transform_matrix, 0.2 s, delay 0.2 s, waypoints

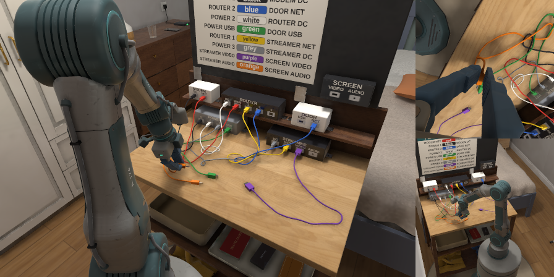R 419 129 77, 30 -4 -95, 94 18 29, 10. Base. Camera -169 -275 645, 74 37 -56, 41 -91 -5
matrix: -0.160 0.942 0.296 0.419 0.983 0.179 -0.037 0.129 -0.088 0.286 -0.954 0.077; gripper: 0.010
base: 0.000 0.000 0.000

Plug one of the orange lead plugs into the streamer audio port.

matrix: 0.308 0.919 0.245 0.430 0.947 -0.270 -0.175 0.117 -0.095 0.286 -0.954 0.084; gripper: 0.006
base: -0.001 0.000 0.000
